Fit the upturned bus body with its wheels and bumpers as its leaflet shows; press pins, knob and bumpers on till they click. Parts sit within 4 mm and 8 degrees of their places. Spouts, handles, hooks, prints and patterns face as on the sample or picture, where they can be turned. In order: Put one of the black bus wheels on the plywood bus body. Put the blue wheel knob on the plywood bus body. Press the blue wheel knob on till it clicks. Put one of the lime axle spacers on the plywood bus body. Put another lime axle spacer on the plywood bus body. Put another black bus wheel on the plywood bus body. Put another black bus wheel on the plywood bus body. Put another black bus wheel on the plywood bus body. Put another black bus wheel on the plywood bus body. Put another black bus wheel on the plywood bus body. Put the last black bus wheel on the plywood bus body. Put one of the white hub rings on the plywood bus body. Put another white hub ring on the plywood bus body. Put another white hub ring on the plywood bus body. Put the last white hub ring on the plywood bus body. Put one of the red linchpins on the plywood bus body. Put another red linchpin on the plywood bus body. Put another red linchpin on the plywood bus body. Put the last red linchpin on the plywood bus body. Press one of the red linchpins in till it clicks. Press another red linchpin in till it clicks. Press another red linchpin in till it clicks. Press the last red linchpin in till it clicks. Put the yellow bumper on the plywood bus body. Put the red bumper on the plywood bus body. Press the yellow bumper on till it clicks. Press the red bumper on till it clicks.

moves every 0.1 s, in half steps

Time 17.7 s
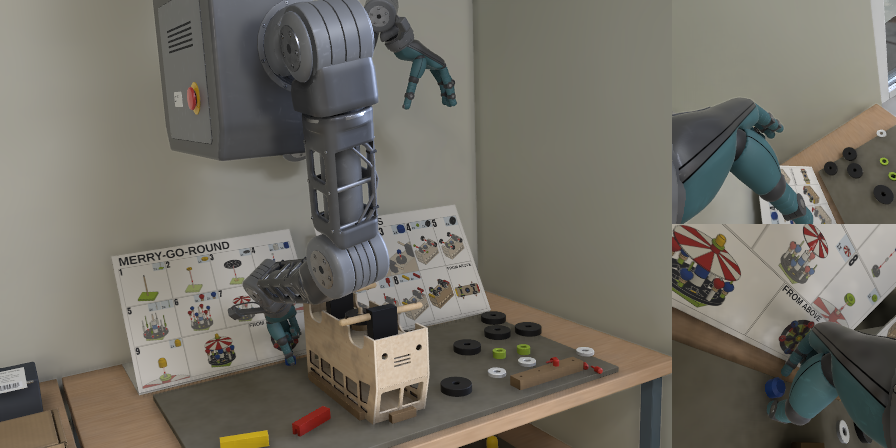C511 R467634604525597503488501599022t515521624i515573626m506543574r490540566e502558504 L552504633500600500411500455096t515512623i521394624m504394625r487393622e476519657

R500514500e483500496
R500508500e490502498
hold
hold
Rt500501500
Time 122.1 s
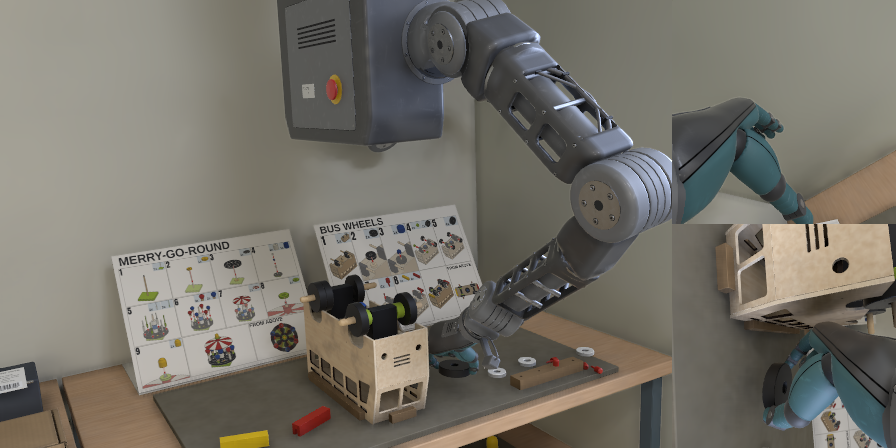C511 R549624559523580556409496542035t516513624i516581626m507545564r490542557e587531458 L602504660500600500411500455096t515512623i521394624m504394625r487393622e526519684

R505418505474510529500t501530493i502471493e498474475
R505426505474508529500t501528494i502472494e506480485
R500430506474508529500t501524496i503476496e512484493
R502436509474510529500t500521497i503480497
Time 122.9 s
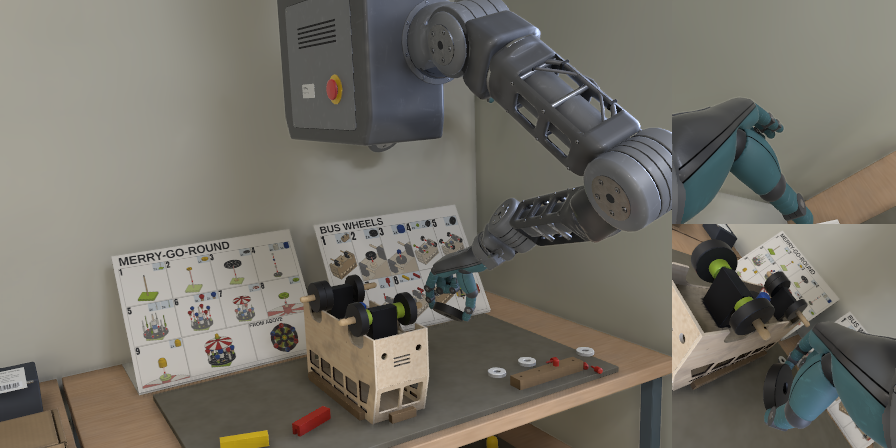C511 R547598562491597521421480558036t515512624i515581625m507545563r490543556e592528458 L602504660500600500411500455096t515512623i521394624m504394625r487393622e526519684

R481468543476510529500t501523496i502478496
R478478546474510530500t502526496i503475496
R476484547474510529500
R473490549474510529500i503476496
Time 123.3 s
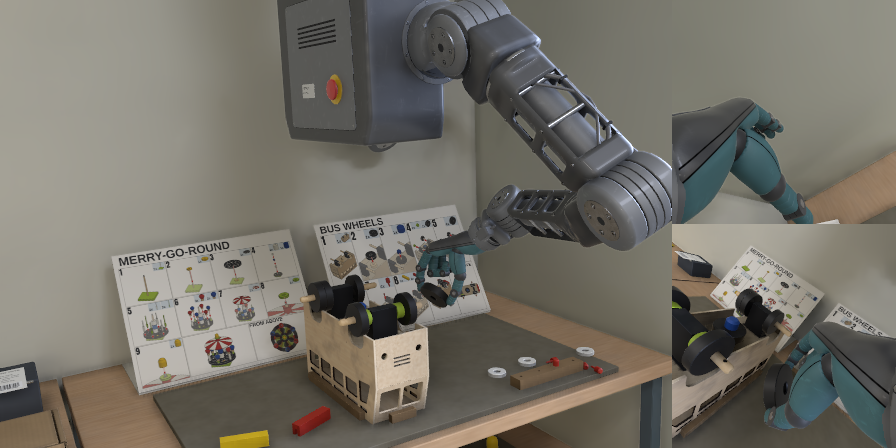C511 R542592571472596504430476568035t515513624i515581625m507545563r490543556e593536469 L602504660500600500411500455096t515512623i521394624m504394625r487393622e526519684

R473494551474510529500t501525496
R472498553474510529500
R470502554476510529500
R468504554476510529500
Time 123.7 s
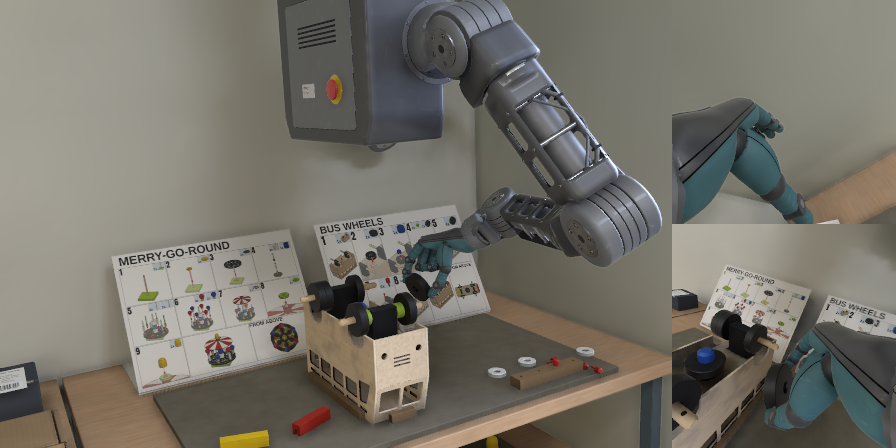C511 R536591581452587490440476576035t514513624i515581625m507545563r490543556e591545482 L602504660500600500411500455096t515512623i521394624m504394625r487393622e526519684

R465504555474510529500
R461506556474510529500
R453510556474510529500
R449512545477508525500t502524496i502477496
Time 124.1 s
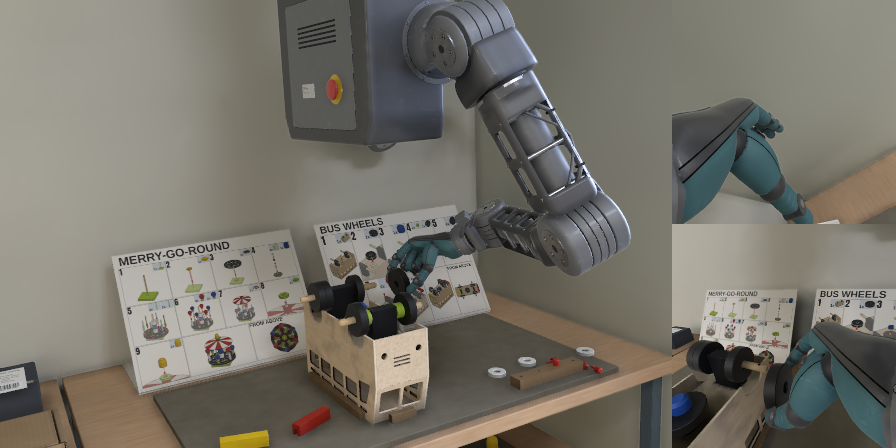C511 R527592592435573478450480584035t514513624i515581625m507545563r490543556e586551496 L603504660500600500411500455096t515512623i521394624m504394625r487393622e526519684

R454512527483506518500
R470508511491504510500
R487504501
R498502500500502500500
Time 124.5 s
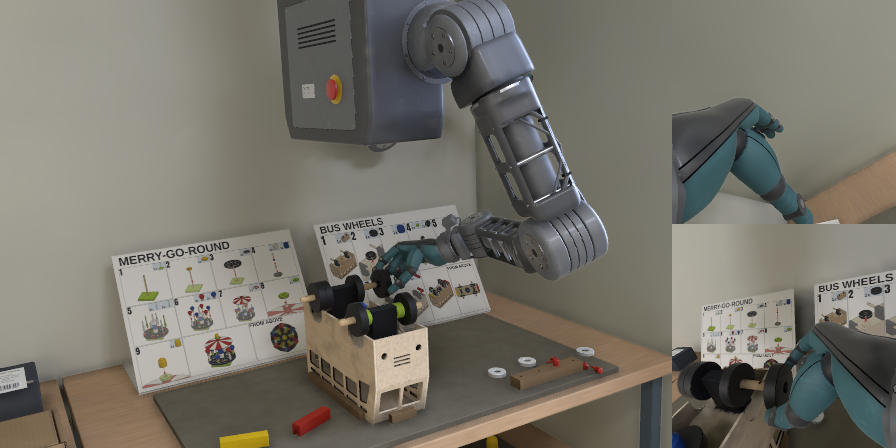C511 R520593595428564475454483587035t514513624i515581625m507545563r490543556e582554501 L602504660500600500411500455096t515512623i521394624m504394625r487393622e526519684

hold
R500500500
R498498500
R497498497500502498500
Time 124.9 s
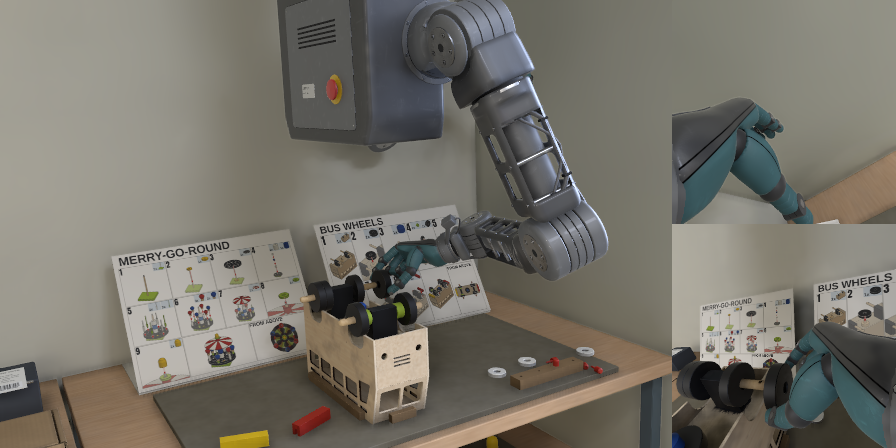C511 R520594595428565475455483587035t514513624i515581625m507545563r490543556e582554500 L602504660500600500411500455096t515512623i521394624m504394625r487393622e526519684

R493500494
R487500493500502498500
R480500491
R473500485
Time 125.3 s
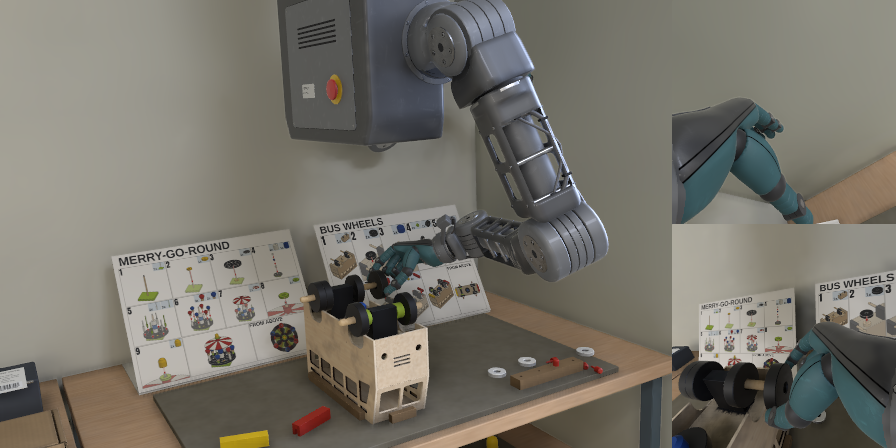C511 R517594594428566476456483588035t514513624i515581625m507545563r490543556e581554499 L602504660500600500411500455096t515512623i521394624m504394625r487393622e526519684

R466500481
R464500480
R469500484
R478500490
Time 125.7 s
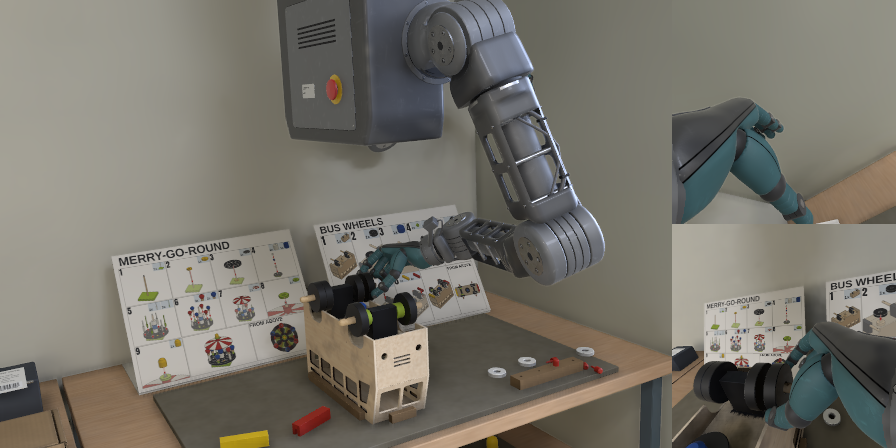C511 R511593590428566476456483588035t514513624i515581625m507545563r490543556e579555496 L602504660500600500411500455096t515512623i521394624m504394625r487393622e526519684

R487500495
R495500497
hold
R498500500
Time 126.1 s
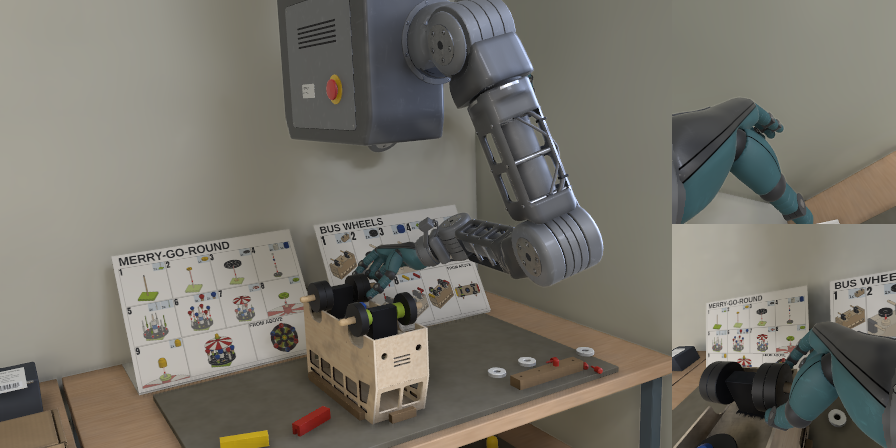C511 R509593589428566476456483588035t514513624i515581625m507545563r490543556e578555495 L602504660500600500411500455096t515512623i521394624m504394625r487393622e526519684

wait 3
Rt501512499i501488499
Rt500500499i500499500
Rt500498500i500502500
Rt500496500i500504500
Rt500492500i500508500m500499503r500499502
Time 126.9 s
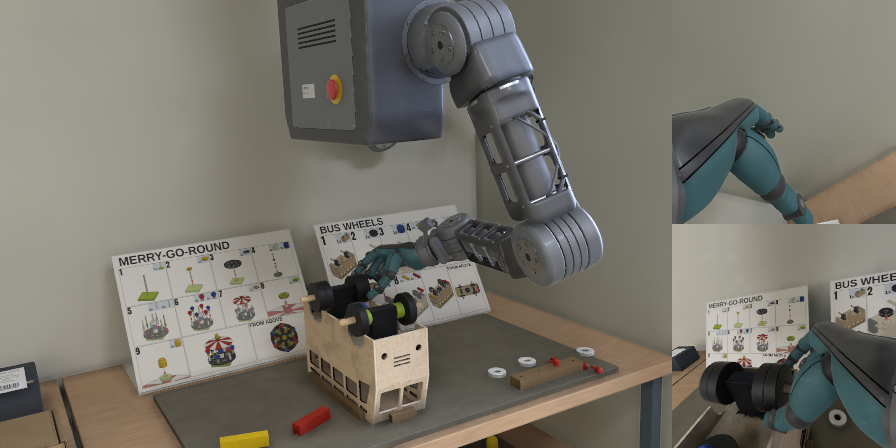C511 R509593589428566476456483588040t514509624i515585625m507545563r490543556e578555495 L602504660500600500411500455096t515512623i521394624m504394625r487393622e526519684

Rt501493500m500499506r500499505
Rt501496500i500503500m500500507r500499506
Rm500500506r500499505
Rt500501500m500500506r500499505
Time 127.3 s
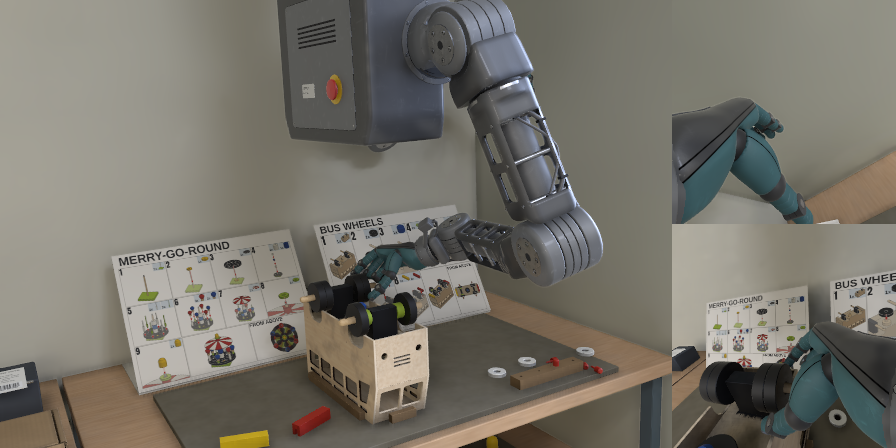C511 R509593589428566476456483588048t515504624i515589625m507544570r490542562e578555495 L602504660500600500411500455096t515512623i521394624m504394625r487393622e526519684

Rr500498504
Rr500499503
hold
Rr500500501
R513494505
R534486513
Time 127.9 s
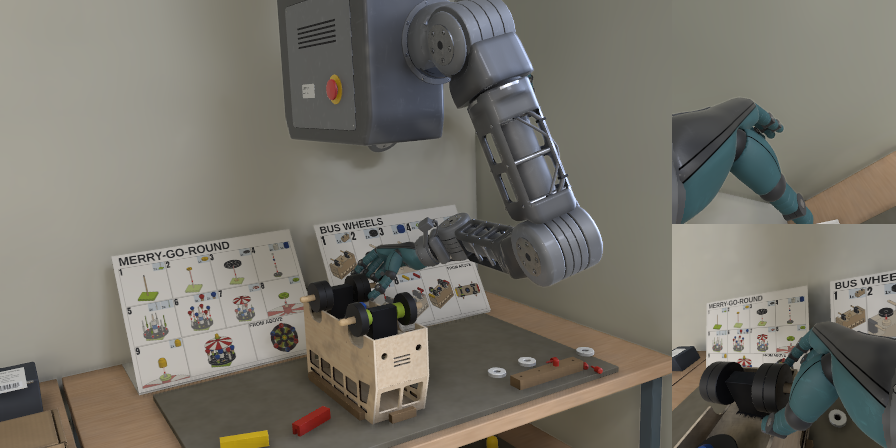C511 R509593590428565476456483588047t515504624i515589625m507544574r490540566e578555495 L602504660500600500411500455096t515512623i521394624m504394625r487393622e526519684

R540484514
R525490508
hold
hold
